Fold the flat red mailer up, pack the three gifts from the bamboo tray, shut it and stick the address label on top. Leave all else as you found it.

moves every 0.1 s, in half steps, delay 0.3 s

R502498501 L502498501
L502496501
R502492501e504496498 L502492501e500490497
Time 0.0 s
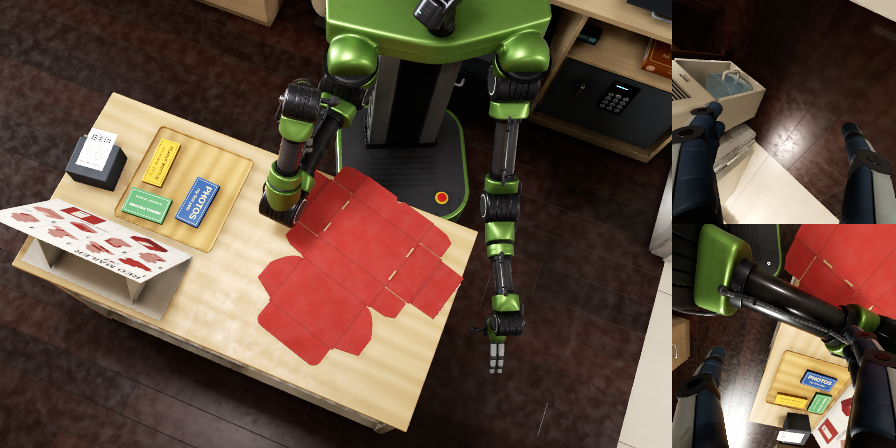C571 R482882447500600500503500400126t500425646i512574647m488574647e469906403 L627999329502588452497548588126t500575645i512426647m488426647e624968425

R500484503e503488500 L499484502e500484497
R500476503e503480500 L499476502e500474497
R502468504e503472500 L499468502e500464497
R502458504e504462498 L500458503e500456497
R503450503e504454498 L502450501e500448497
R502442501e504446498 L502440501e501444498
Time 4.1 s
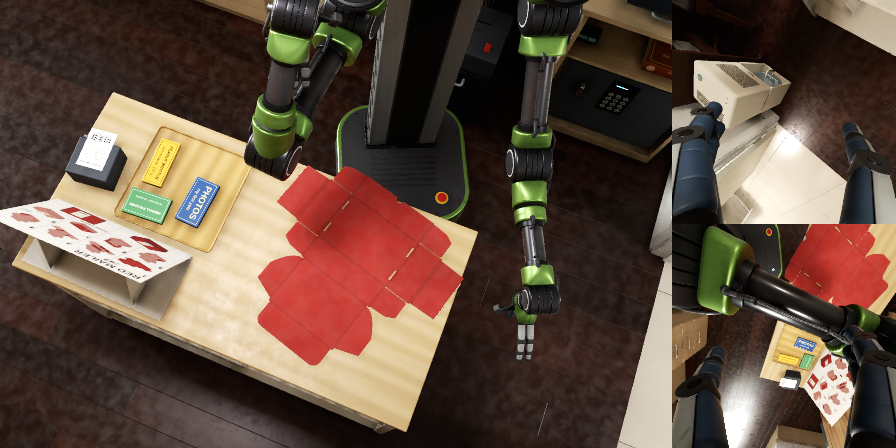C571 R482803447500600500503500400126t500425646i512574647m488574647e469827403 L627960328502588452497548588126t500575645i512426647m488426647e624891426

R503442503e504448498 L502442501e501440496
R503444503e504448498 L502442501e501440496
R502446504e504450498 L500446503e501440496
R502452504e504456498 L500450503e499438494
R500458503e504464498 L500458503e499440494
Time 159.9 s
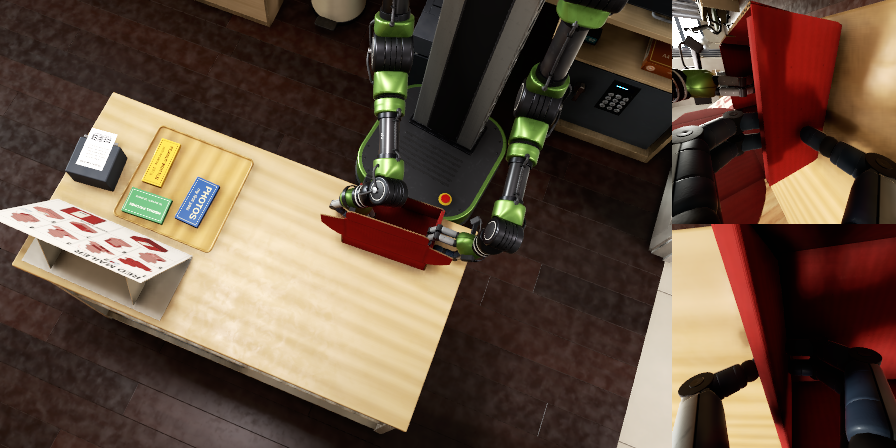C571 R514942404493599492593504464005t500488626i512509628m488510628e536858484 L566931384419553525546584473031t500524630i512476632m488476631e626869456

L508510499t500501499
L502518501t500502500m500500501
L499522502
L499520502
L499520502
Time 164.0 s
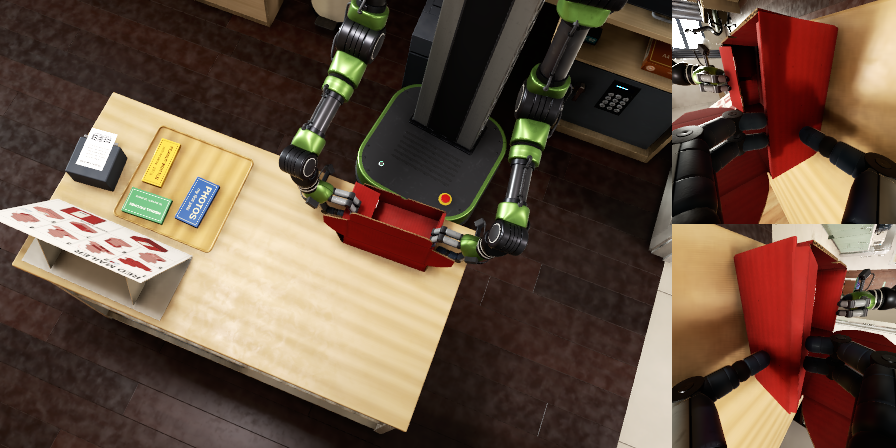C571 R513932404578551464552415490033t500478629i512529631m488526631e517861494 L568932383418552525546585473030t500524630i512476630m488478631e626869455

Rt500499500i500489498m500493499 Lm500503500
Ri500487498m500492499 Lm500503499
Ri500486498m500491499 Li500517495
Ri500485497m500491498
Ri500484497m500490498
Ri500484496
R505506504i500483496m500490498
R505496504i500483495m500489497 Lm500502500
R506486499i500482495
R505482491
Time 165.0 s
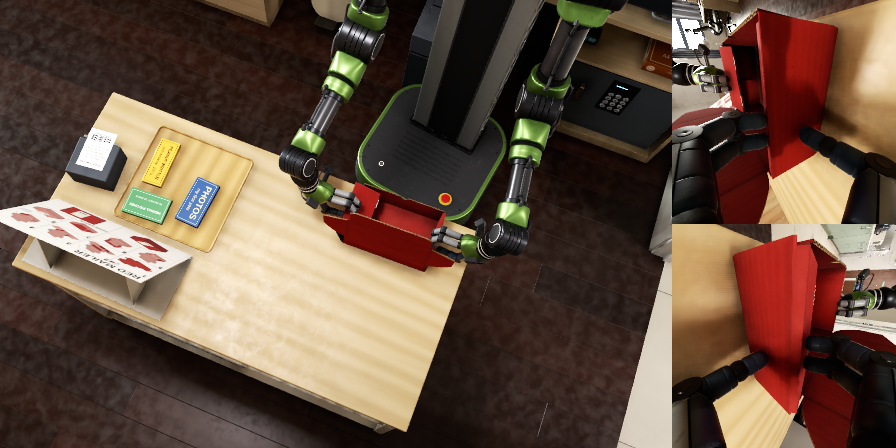C571 R513932404578551464551415490034t500476630i512528632m488526631e517861494 L568932383418552525546585473030t500524630i512476631m488478630e626869455

R502480481i500485494m500493497
R503482474500500503500t500504499i500488494m500496498
R504486470502500504500t500506498i500491495m500503500
R507492472t500506498i500495497m500507502 Li500518495
R508496481i500499499m500507502 Li500514494m500500499
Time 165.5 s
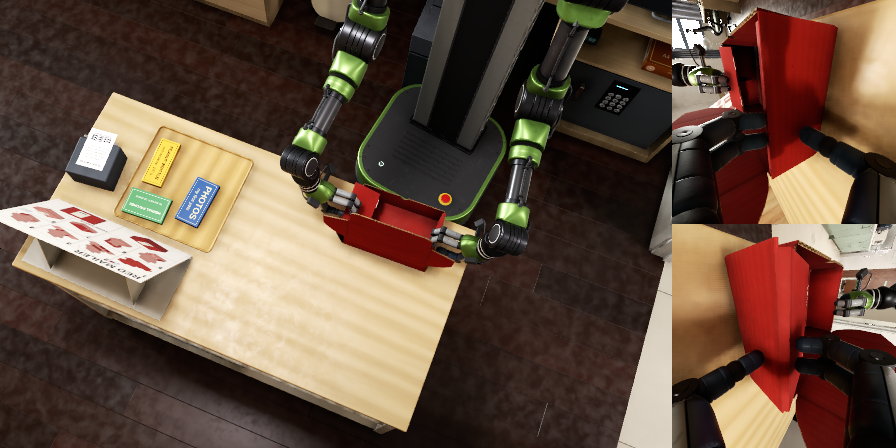C571 R514930403578552465552415489029t500472631i512519631m488516629e518862494 L568932383419552525546585473030t500524630i512476631m488477630e626869455

R512498489t500505499i500501500 Lm500499500
R509502495t500504499i500502500 Lt500500501i500511493
R507510498i500503500 Li500509493
R503516500i500504500 Lm500499500
R502520501i500504501 Lt500499501i500507494
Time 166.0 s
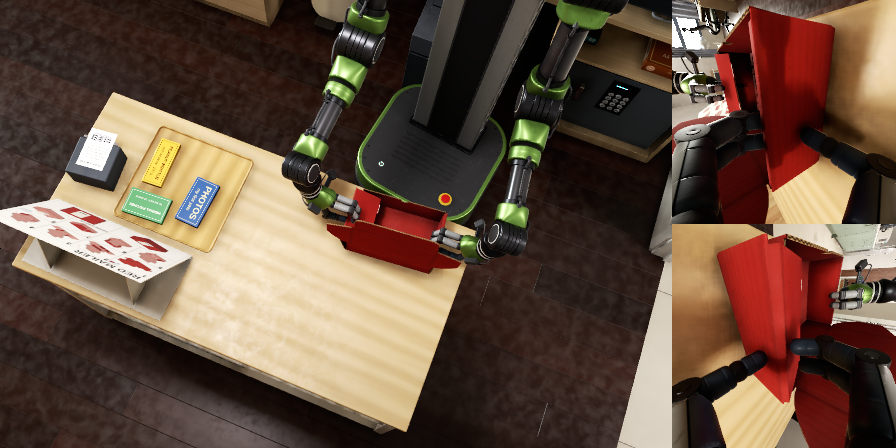C571 R514928399577554465553416488026t500476629i512515628m488522630e517860491 L568933383419553525547584473027t500524629i512481631m488478630e627869455

R502518501502500510500i500504501
R504516501508502522500t500499500 Li500507493
R506510499510502526500i500502501 Li500506494
R504506501506502521500t500498501i500501501 Lt500500502i500506494
Ri500500501 Li500506494
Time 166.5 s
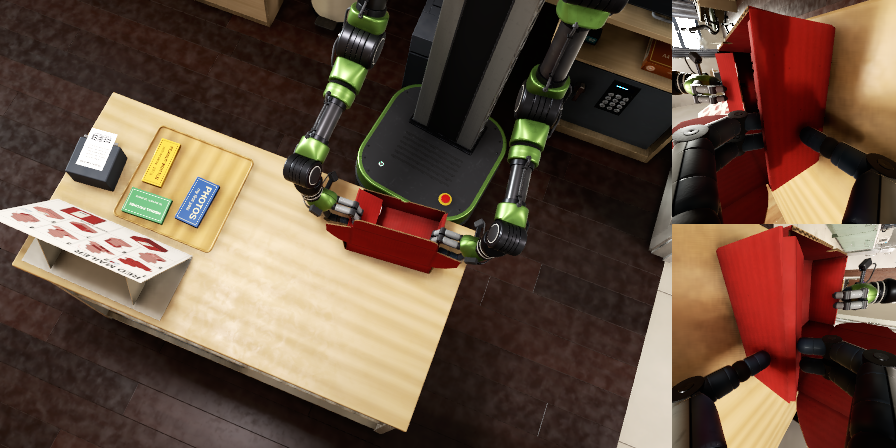C571 R515931398576554465554417488027t500478629i512521629m488522630e517859490 L568934383419554524547584473028t500524629i512480631m488477630e627869456

Li500506494
Ri500499501 Li500506494
Li500506494
Ri500498501 Li500506494
R502494501498496493500 Lt500501502
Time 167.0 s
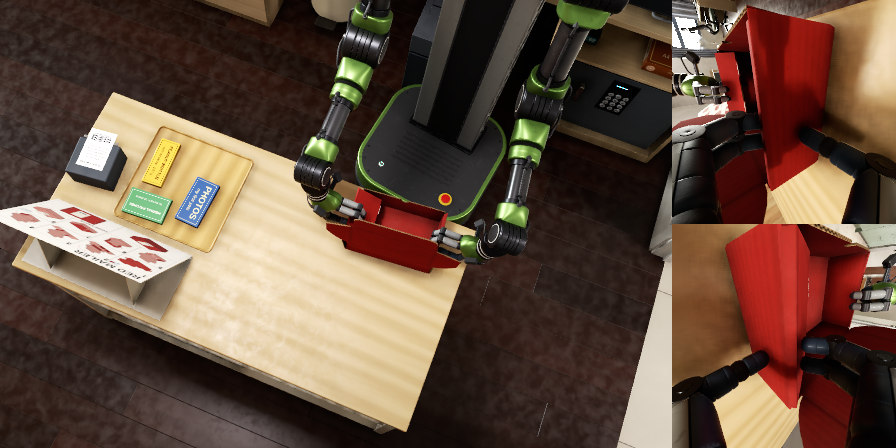C571 R515932398569565467563424484030t500477629i512524630m488523630e520860491 L568934383419554524547584473028t500523629i512479631m488477630e627869456

R503484500495488483500 Lt500502503i500505495
R503476497492486478500i500498500
R503476497492488478500i500498499
R507482498
R511490499
R511494499498500496500
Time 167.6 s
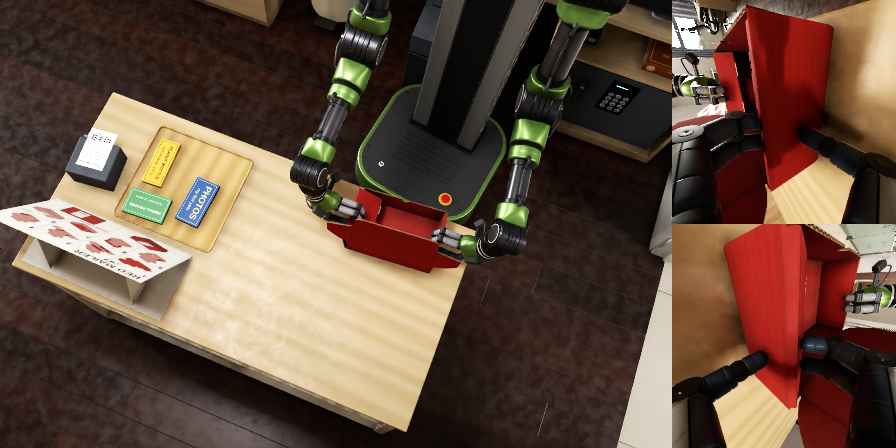C571 R516930398574560469559420488030t500476629i512524632m488523630e518859489 L569934383419554524548584473029t500524630i512478630m488477630e627869456

R511498499i500498498 Li500504497
R510502500i500497498 Lt500499500
R508510499 Li500503498
R507516501 Lt500498499
R506518499
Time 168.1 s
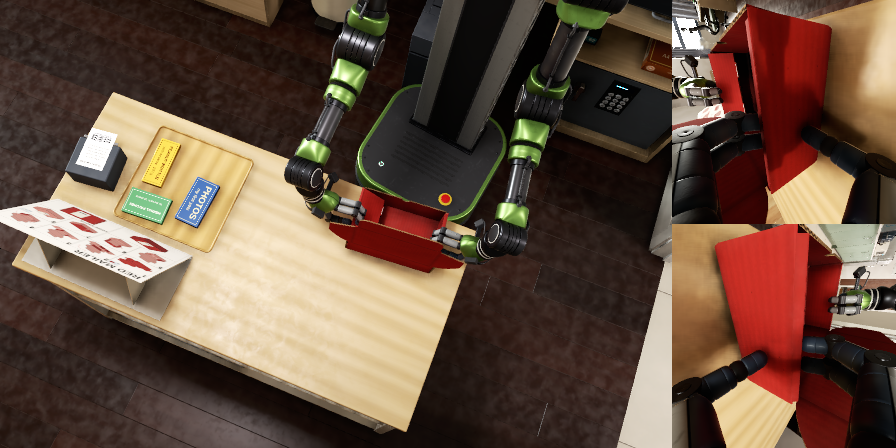C571 R517928397578554470555417491031t500475630i512524631m488523630e517859488 L569934383419554525547584473031t500526631i512479629m488477630e627869456

R504516501t500502500 Li500502499
Rt500503500 Lt500497500
Li500502499
Lt500496500
Li500502499
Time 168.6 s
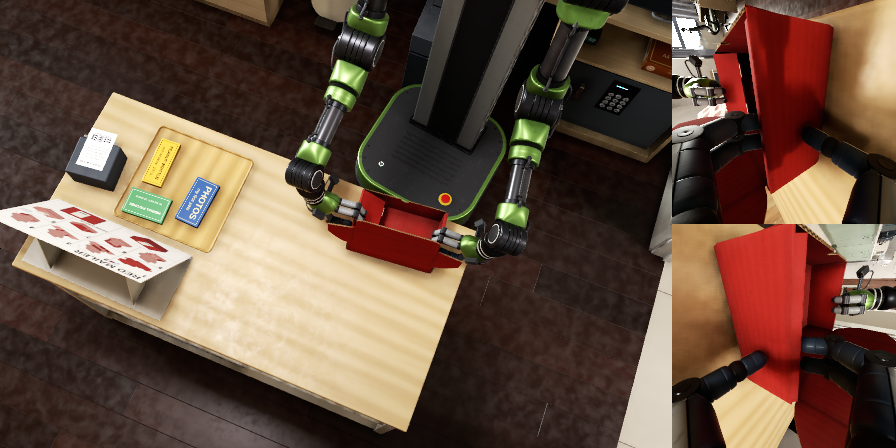C571 R517931397578554469554416491031t500474630i512523630m488523630e517858487 L569934383419554525547584473031t500526630i512478629m488477630e627869456

Rt500503499
Lt500496499
R506504499502498507500
R507506498508498522500t500504500 Lt500495499
R508508496511500537500 Li500502499
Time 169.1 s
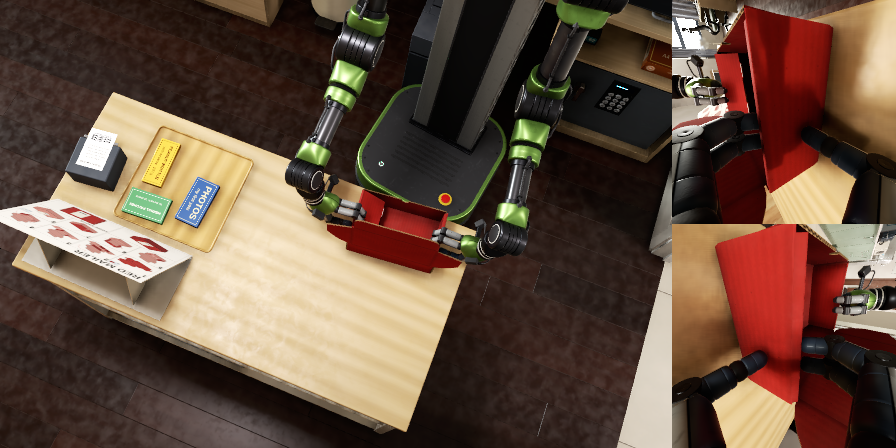C571 R517931397578554469554416491031t500475630i512523630m488523630e517858487 L569934383419554525547584473031t500525630i512477630m488477630e627869456

R511510496513502544500i500498500
R513512497513504547500t500502500 Lt500495499
R513512497514506550500
R510510498511504540500 Lt500495499
R507508498507504526500t500500501
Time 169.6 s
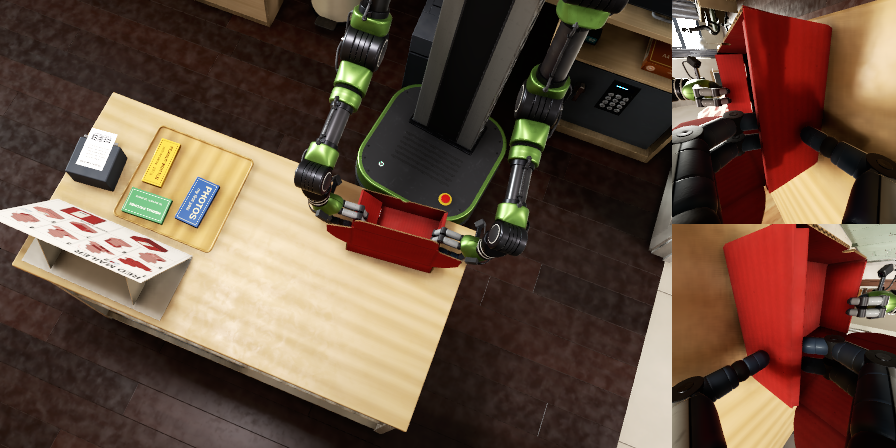C571 R517932397569567473566426488028t500478629i512523630m488523630e520859488 L569934383419553525547584473031t500525630i512477631m488477630e627869456

R504506501503502513500t500499501i500498501 Li500503498
Ri500499501 Lt500495499
Rt500498501
hold
Lt500496499i500503498m500499500
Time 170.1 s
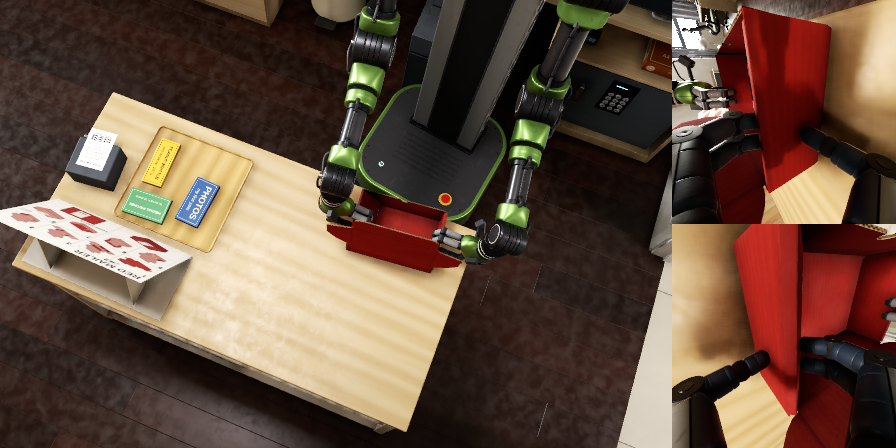C571 R518934396551583476581445481028t500478629i512522630m488523630e525860488 L569934383419553525547584473031t500525630i512476631m488477630e627869456

Rt500499501 L500490503498494499500t500503499i500496498m500492500
L506476505496486492500t500505499i500495498m500491500
L509442508497484495500t500506499i500494498m500493500
Ri500500499 L508400512501488506500t500505500i500495500m500498500
L486384527505496517500i500497501
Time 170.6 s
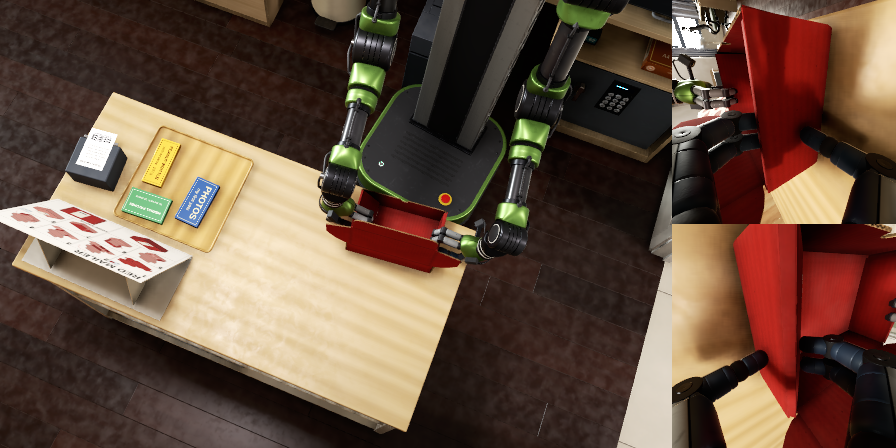C571 R518934396550583476582445481030t500476629i512522631m488523630e526860488 L569934383419553524547584473032t500524629i512475631m488475631e627869456

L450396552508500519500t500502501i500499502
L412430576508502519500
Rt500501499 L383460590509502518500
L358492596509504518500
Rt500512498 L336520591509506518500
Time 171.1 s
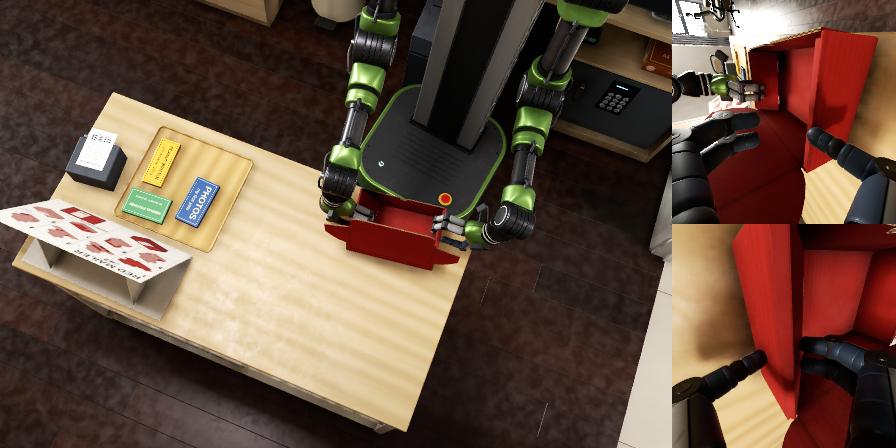C571 R518935396550583476582445481031t500475630i512523630m488523630e526860488 L568918386416551519547585477045t500531629i512469630m488469631e629871463

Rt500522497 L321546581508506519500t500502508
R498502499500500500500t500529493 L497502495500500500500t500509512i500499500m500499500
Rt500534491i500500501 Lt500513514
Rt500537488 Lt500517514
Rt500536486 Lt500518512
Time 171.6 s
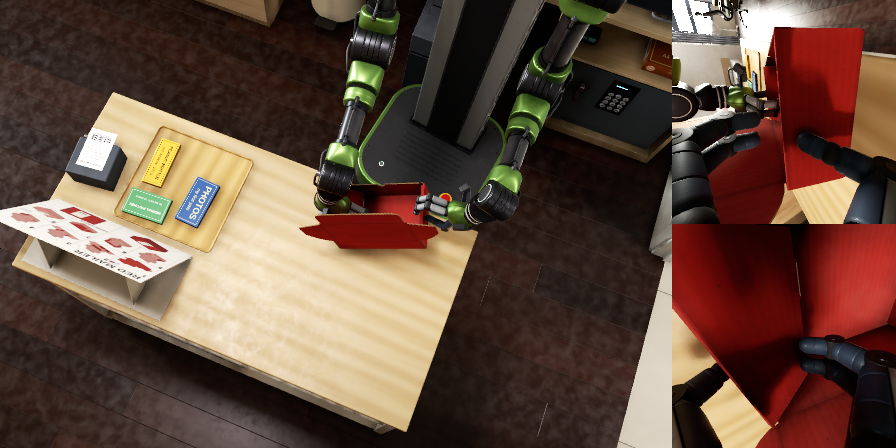C571 R514934397548585476583448481052t500454634i512523630m488523630e525860488 L556912397414548519544587480034t500520619i512469631m488469631e630871469

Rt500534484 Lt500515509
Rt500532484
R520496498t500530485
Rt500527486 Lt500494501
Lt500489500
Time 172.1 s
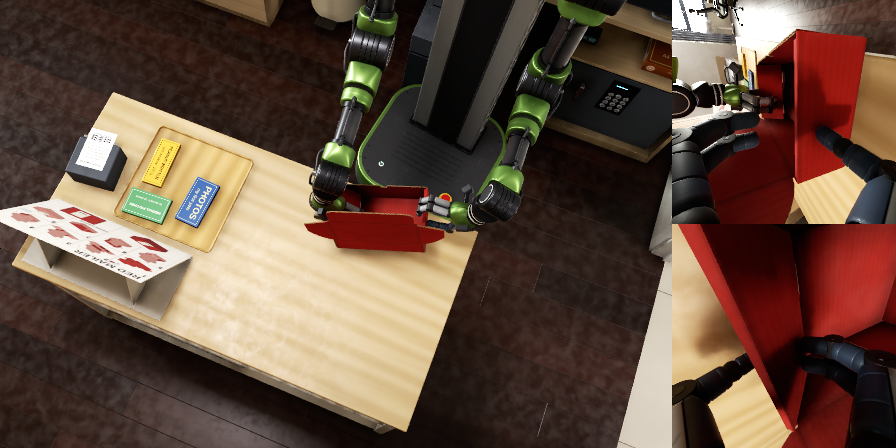C571 R510934397546585476584449481038t500468632i512523631m488524631e524860489 L558912396415550518547586480055t500541632i512468631m488468631e630871470

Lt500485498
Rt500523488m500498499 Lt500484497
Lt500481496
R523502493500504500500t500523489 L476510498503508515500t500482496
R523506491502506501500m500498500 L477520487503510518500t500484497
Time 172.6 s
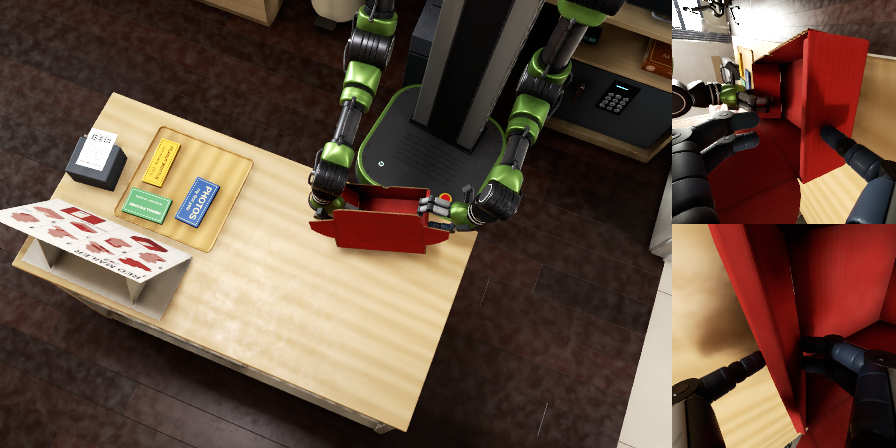C571 R510933397546585476584449481032t500475628i512523631m488524631e524860489 L558912396417552517549585480060t500545634i512468631m488468631e630871470

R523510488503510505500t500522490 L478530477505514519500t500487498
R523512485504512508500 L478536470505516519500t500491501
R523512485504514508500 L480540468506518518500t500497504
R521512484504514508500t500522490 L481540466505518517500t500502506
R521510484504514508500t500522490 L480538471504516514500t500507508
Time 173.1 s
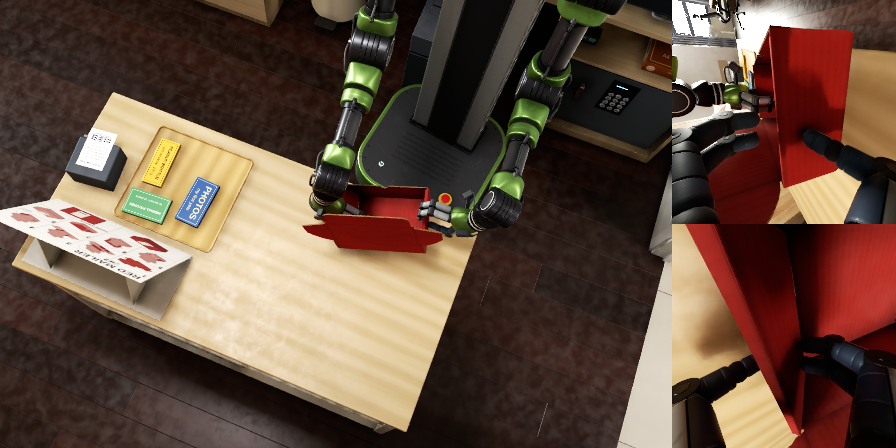C571 R510935397544586475584450477031t500475628i512523631m488523630e524859488 L558914393415548521544587479039t500524624i512468631m488468631e629871467

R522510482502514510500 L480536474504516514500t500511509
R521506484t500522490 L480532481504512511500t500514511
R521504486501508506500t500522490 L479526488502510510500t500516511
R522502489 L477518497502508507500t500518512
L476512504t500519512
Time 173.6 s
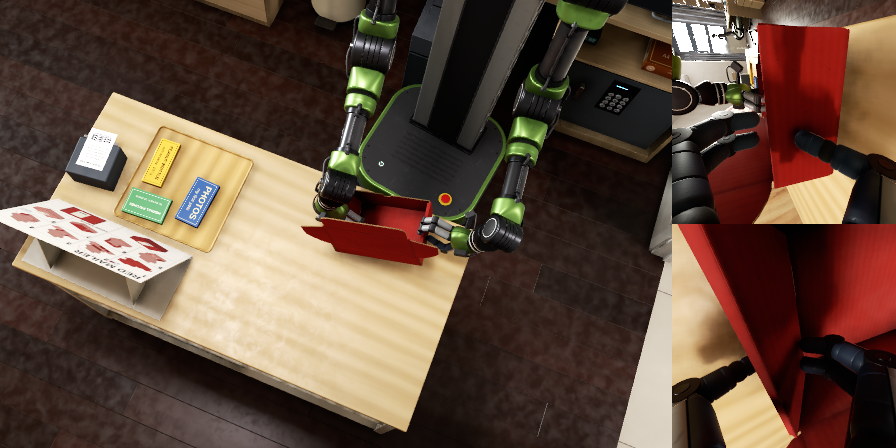C571 R510938395538589475584455469031t500474629i512523631m488522630e525858484 L558920386414542530536590478033t500519622i512468631m488468631e626869456

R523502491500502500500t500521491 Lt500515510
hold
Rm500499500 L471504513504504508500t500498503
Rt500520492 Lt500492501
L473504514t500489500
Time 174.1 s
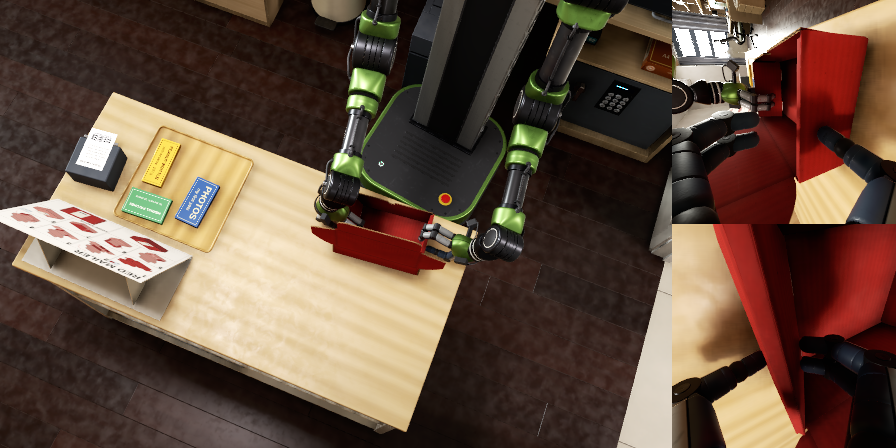C571 R510939394534590474584459465030t500476629i512523631m488523631e525857483 L560923383415541532535591477057t500543633i512468631m488468631e625868451

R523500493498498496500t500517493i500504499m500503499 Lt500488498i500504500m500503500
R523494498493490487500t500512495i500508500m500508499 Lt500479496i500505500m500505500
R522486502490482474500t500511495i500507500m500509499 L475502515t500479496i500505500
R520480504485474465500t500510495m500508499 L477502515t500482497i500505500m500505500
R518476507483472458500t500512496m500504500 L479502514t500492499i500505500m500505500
